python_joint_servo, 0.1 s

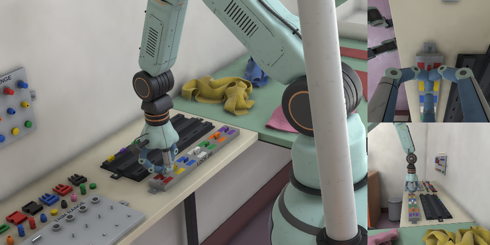R joints 17 34 119 6 19 23, 381 -126 34, 0 0 -100, 69 -72 0, 0, tips 0 -5 131, 5 3 132, -5 3 131. Torso joints 276. Base. Camera -176 1067 855, 34 -82 -46, -94 -34 -7
arm.servo_j([0.297, 0.589, 2.085, 0.110, 0.339, 0.410])
arm.gripper.move(0.000)
arm.move_thumb(0.000, -0.005, 0.131)
arm.move_index(0.005, 0.003, 0.132)
arm.move_middle(-0.005, 0.003, 0.131)
torso.move(0.276)
base.move(0.000, 0.000, 0.000)

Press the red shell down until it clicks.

arm.servo_j([0.297, 0.583, 2.084, 0.108, 0.347, 0.412])
arm.gripper.move(0.018)
arm.move_thumb(0.000, 0.012, 0.117)
arm.move_index(-0.018, -0.010, 0.107)
arm.move_middle(0.017, -0.010, 0.107)
